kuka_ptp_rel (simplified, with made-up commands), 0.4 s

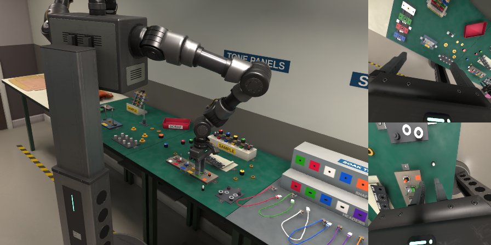R joints 48 74 -122 124 -24 -44 -146, 163 -419 76, 0 -1 -100, -99 15 0, 24. L joints 131 35 -133 83 -78 35 130, 564 386 521, 0 0 -100, 0 -100 0, 110. Torso joints 931. Base. Camera -902 -885 778, 82 43 -38, 47 -88 3

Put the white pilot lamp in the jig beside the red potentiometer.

R: PTP_REL {A1 -4.60, A2 1.73, A3 -0.39, A4 -4.38, A5 7.86, A6 3.95, A7 3.42}
L: PTP_REL {A1 -0.03, A2 0.04, A3 -0.06, A4 -0.10, A5 0.03, A6 0.01, A7 -0.13}
